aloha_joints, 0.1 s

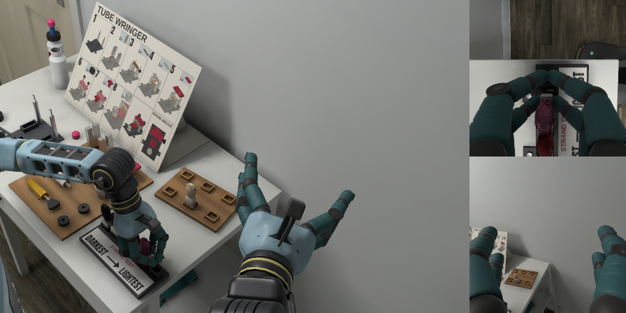R joints 34 67 1 137 76 -47 119, 471 -168 491, 78 62 -7, 61 -78 -13, 112, tips 19 -66 131, 19 66 131, -19 66 131, -19 -66 131. L joints 23 48 -42 125 -121 80 -114, 391 110 58, 12 -39 -91, -98 -21 -4, 0, tips 19 7 130, 19 -7 130, -19 -16 131, -19 13 131. Torso joints 735. Base. Camera 123 -477 980, 45 56 -69, 83 -56 8
[0.399, 0.830, -0.725, 2.180, -2.109, 1.399, -1.988, 0.00, 0.019, 0.007, 0.130, 0.019, -0.007, 0.130, -0.019, -0.016, 0.131, -0.019, 0.013, 0.131, 0.591, 1.163, 0.023, 2.386, 1.332, -0.824, 2.078, 1.00, 0.019, -0.066, 0.131, 0.019, 0.066, 0.131, -0.019, 0.066, 0.131, -0.019, -0.066, 0.131, 0.735, 0.000, 0.000, 0.000]

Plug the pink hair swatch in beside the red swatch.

[0.397, 0.831, -0.726, 2.177, -2.111, 1.394, -1.992, 0.00, 0.019, 0.004, 0.130, 0.019, -0.004, 0.129, -0.019, -0.011, 0.130, -0.019, 0.007, 0.129, 0.591, 1.163, 0.023, 2.386, 1.332, -0.824, 2.078, 1.00, 0.019, -0.066, 0.131, 0.019, 0.066, 0.131, -0.019, 0.066, 0.131, -0.019, -0.066, 0.131, 0.735, 0.000, 0.000, 0.000]
